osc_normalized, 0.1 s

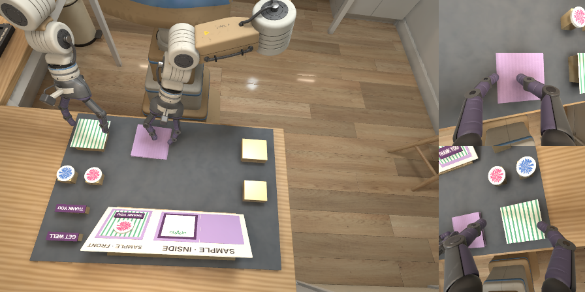R 470 -175 99, 42 7 -91, -23 -96 -18, 92, tips 0 -54 146, 0 54 146. L 468 20 47, 41 -23 -88, -3 -97 24, 32, tips 0 16 146, 0 -32 152. Base. Camera 779 151 718, -40 7 -91, -4 99 10

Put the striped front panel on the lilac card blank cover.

[-0.004, -0.012, 0.002, -0.072, -0.036, 0.081, -0.45, 0.000, 0.000, 0.000, 0.000, 0.000, 0.000, 0.000, -0.001, 0.006, 0.000, 0.000, 0.000, 0.72, 0.000, 0.000, 0.000, 0.000, 0.017, -0.010, 0.000, 0.000, 0.000]
